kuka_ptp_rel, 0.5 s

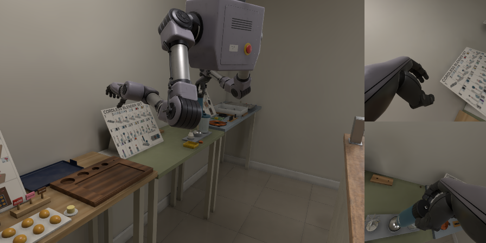R joints 20 28 92 20 -76 10, 572 -461 1099, -1 -2 -100, 98 -17 0, 51, tips 15 13 124, 23 79 125, 5 80 125, -11 40 66, -27 37 59. L joints -40 17 139 0 -19 6, 370 280 1144, 67 -2 -74, -72 22 -66, 40, tips 15 -19 124, 23 -74 125, 5 -75 125, -13 -75 122, -34 -75 109. Torso joints 648. Base. Camera -769 880 1393, 72 -64 -26, -65 -76 6

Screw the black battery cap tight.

R: PTP_REL {A1 2.09, A2 5.64, A3 -3.97, A4 20.73, A5 0.14, A6 -24.23}
R: GRIP(28.5)
R: SET_thumb({thumb_x -0.9, thumb_y 1.8, thumb_z 0.1})
R: SET_index({index_x -0.5, index_y -3.8, index_z 0.1})
R: SET_middle({middle_x 0.0, middle_y -4.2, middle_z 0.1})
L: PTP_REL {A1 -0.03, A2 -0.10, A3 0.04, A4 0.12, A5 -0.02, A6 -0.19}
L: GRIP(40.3)
